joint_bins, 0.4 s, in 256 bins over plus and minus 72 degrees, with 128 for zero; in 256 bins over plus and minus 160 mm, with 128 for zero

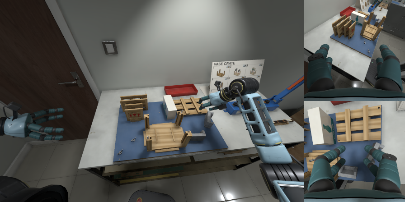R joints 37 30 -19 95 -133 96 -78, 575 -229 183, 34 25 -91, 22 -96 -18, 43, tips 19 -28 131, 19 31 131, -19 31 131, -19 -31 131. L joints -39 38 64 113 -65 92 -147, 318 424 258, 52 -69 -50, -75 -65 12, 112, tips 19 66 131, 19 -66 131, -19 -66 131, -19 66 131. Torso joints 822. Base. Camera 132 13 643, 68 10 -72, 14 -99 0

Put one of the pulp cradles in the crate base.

135 131 111 109 118 125 153 61 128 132 127 128 122 127 128 122 127 128 134 127 128 128 128 128 128 128 128 255 128 128 128 128 128 128 128 128 128 128 128 128 128 128 128 128
